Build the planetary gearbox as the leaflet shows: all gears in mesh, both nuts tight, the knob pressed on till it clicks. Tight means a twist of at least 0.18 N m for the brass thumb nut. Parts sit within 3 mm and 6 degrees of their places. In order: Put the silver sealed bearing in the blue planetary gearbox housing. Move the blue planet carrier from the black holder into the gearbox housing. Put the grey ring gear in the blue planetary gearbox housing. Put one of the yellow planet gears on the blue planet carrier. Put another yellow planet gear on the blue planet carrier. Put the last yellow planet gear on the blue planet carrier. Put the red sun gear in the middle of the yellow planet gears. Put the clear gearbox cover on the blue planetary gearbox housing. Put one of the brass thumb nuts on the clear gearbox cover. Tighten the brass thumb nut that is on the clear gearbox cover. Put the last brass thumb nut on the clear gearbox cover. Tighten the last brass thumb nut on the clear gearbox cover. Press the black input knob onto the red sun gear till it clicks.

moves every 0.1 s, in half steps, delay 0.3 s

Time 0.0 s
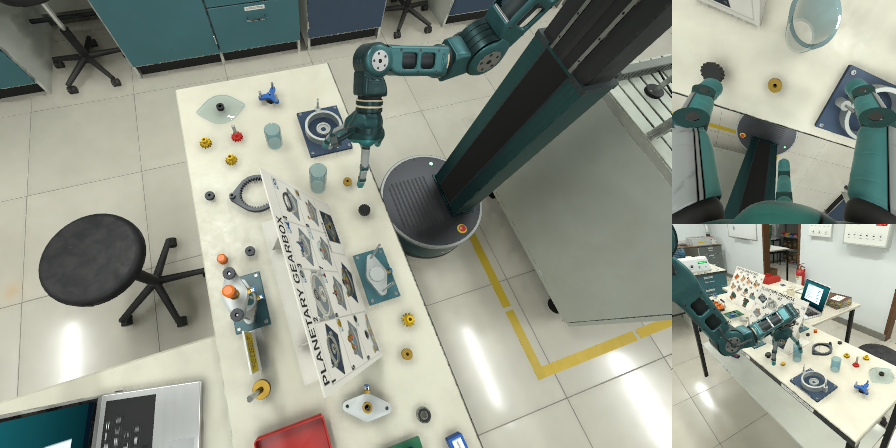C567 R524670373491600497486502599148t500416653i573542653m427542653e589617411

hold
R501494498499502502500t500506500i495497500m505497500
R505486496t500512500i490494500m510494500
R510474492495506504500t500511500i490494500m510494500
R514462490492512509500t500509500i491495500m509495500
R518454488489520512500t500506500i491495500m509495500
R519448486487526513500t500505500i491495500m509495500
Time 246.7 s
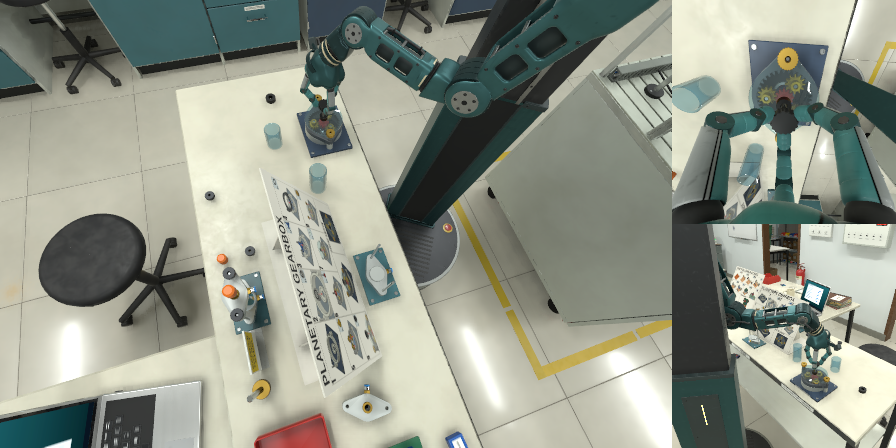C567 R502667412500600499599500484026t500478651i519511651m482510651e577613376

R500516500i464477471
R500516500i464477471
R500514500i464477471
Ri464477471
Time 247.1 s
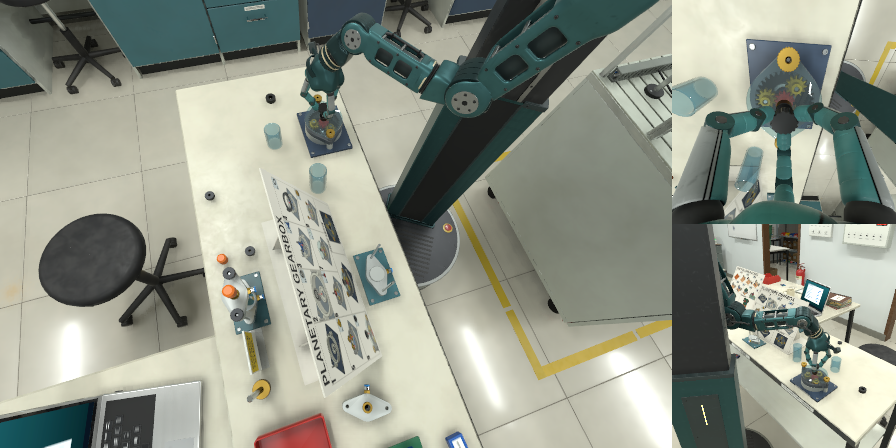C567 R502670412500600499599500484026t500478651i519511651m482510651e577613376

Ri464477471
R500508500i464477471m535479472
Ri464477471
Ri464477471
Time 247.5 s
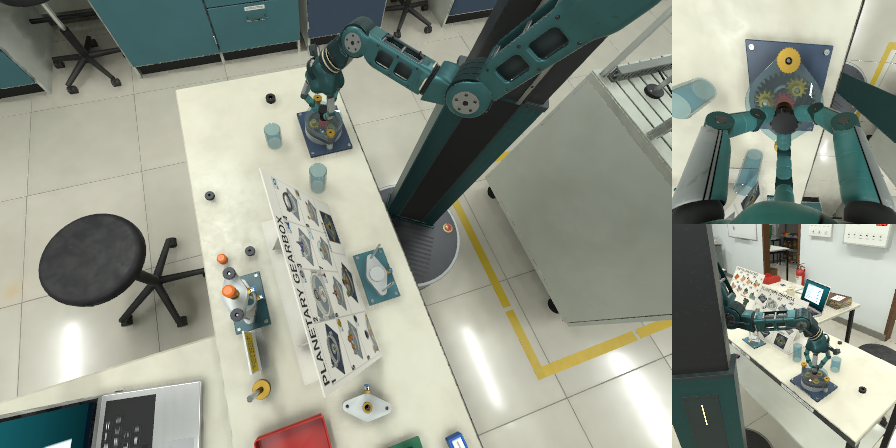C567 R502671412500600500599500484026t500479651i519511651m482510651e577612376

R500504500i464477471
R500498500i464477471
R500496500i464477471
R500494500i464477471
R500494500i464477471
Ri464477471
Ri464477471
Ri464477471
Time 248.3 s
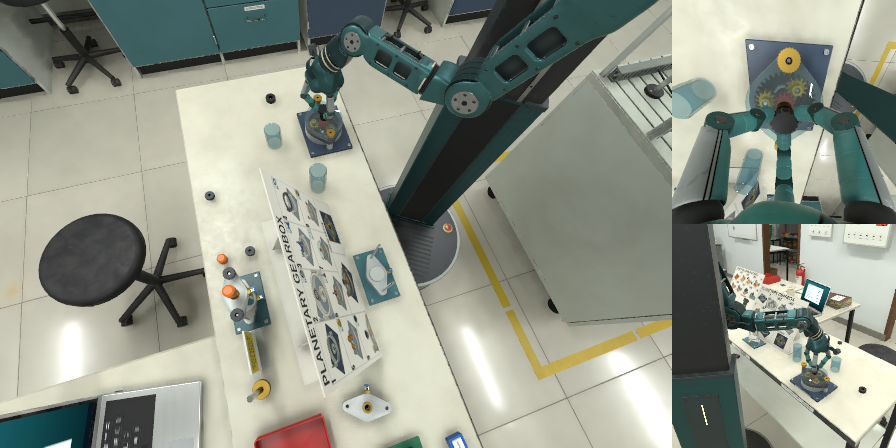C567 R502670412500600500599500484026t500478651i519511651m482510651e577613376

Ri464477471
R500500500i464477471
R500506500i464477471
R502508500i465477471
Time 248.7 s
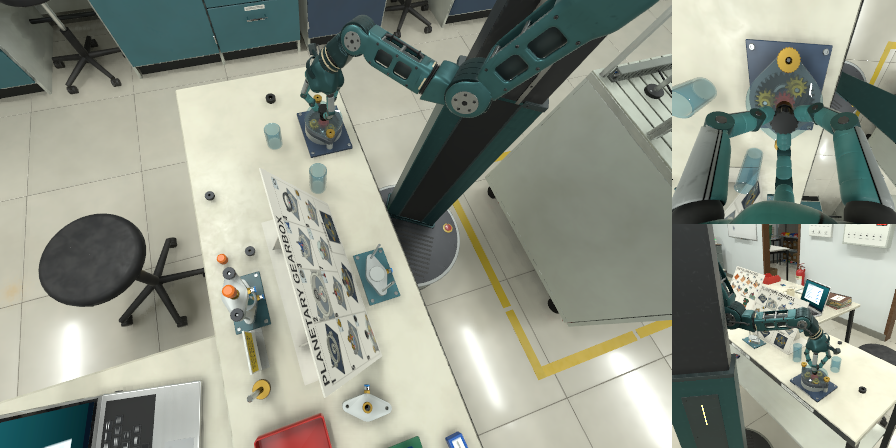C567 R502670412500600500599500484026t500478651i519511651m482510651e577613376

R502508500i465477471
Ri465477471
Ri465477471
Ri465477471
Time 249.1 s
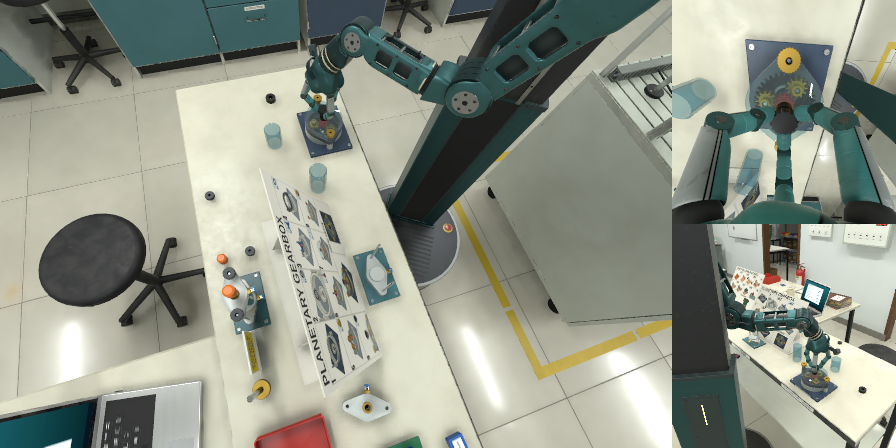C567 R502671412500600500599500484026t500479651i519511651m482510651e577613376

Ri465477471
Rt500522489i472481481m528483481
Rt500508497i489493495m511494495
R500504500t500499500i500500501m500500501
R500502500t500499500i501500500m499500500
Rt500499500i501501500m499501500
R500502500t500498499i501501499m499501499
R500498500t500497499i502501499m498501499
R502490500t500497500i502501500
R502480500t500499500
R506468498500500504500m499501500
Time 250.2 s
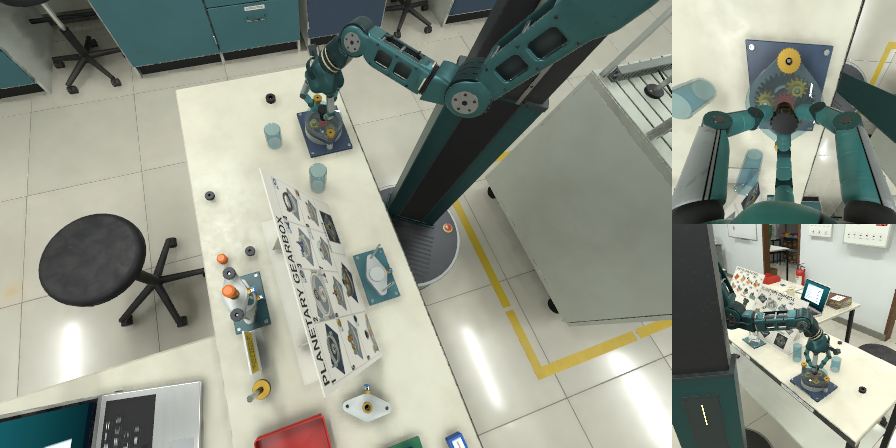C567 R502671412500600500599500484033t500475651i522513651m479512651e577613376

R510458494502500506500t500499501i502501501m497502501
R524454487508498514500t500498501
R537454481513496522500t500497501m497502501
R547454476515496527500t500498501i502501500
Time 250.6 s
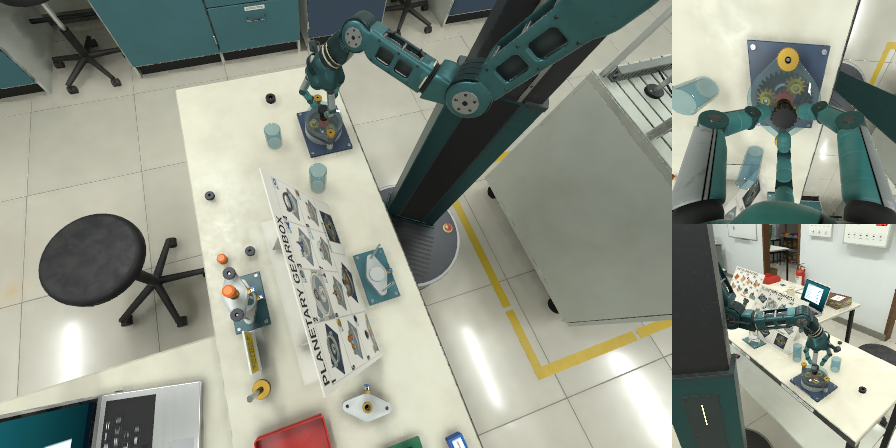C567 R503666412498600500599502484036t500473651i523514652m478513651e579613375

R551454474515496527500
R549458476513498524500
R541464479511498520500
R528474487508498512500
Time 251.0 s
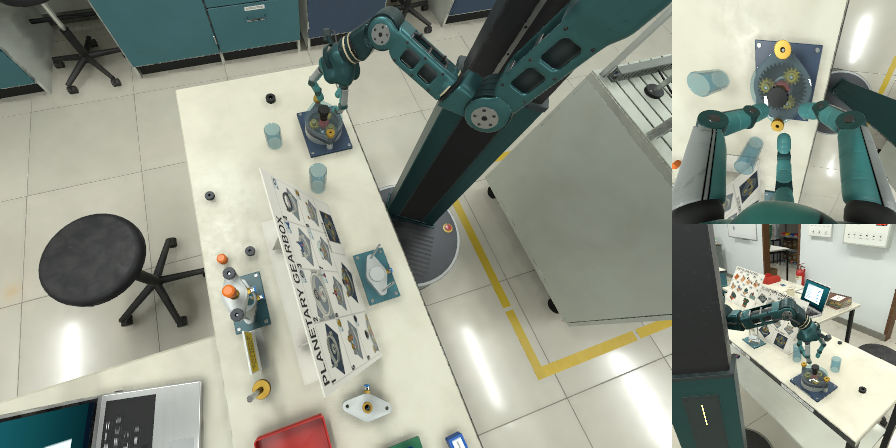C567 R510656408483598508597518487042t500470652i525515652m475515652e595617366

R516484493504498506500
R506492496
hold
hold
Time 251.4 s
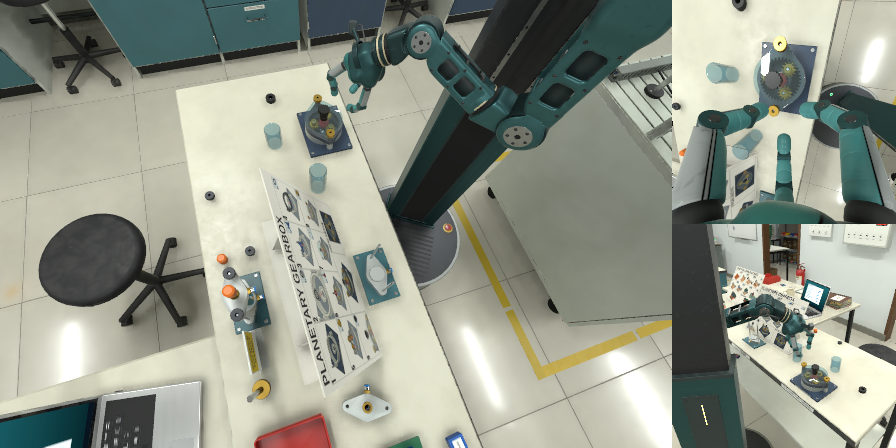C567 R517649404470594515594531490043t500470652i526515652m474515652e605617359

hold
hold
hold
hold
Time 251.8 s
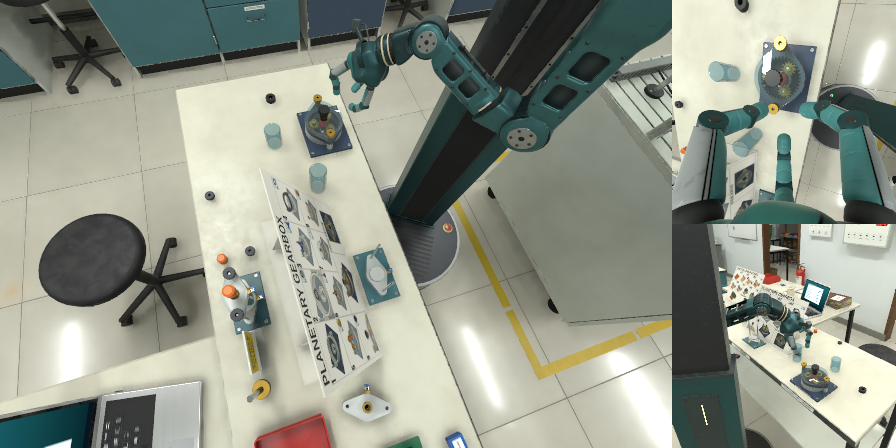C567 R518648404470594515594532491043t500470652i526515652m474515652e605617359

hold
hold
hold
hold
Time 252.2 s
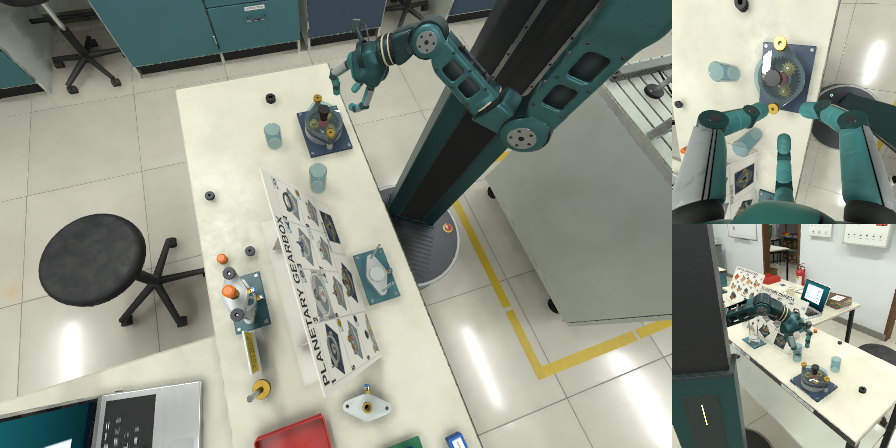C567 R518648404470594515594532491043t500470652i526515652m474515652e605617359

hold
hold
hold
hold
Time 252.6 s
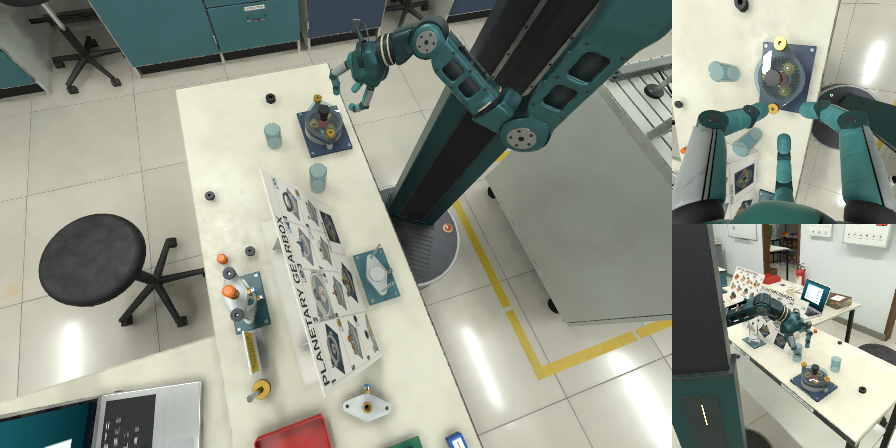C567 R518648404470594515594532491043t500470652i526515652m474515652e605617359

done
